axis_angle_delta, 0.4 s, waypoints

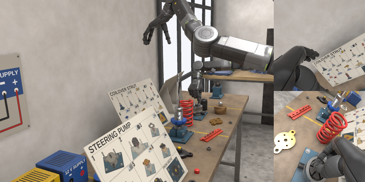R 507 -328 109, -14 -5 -99, 10 99 -6, 0, tips 15 40 124, 17 53 125, 7 45 63, -10 42 56, -22 41 51. L 614 47 502, 0 0 -100, -100 0 0, 96, tips 15 12 123, 21 -106 124, 4 -106 125, -13 -107 122, -28 -104 102. Base. Camera 78 1254 567, 47 -85 -23, -88 -48 -5

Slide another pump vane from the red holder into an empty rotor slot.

right position: 0.0 -0.1 -1.6; rotation: -0.19 -0.60 0.78 0.7; thumb: 0.2 1.1 -0.4; index: 0.2 -1.1 -0.4; middle: 0.0 0.0 0.0; ring: 0.0 0.0 0.0; little: 0.1 -0.1 0.0
left position: 0.0 0.0 0.0
base: 0.0 0.0 0.0
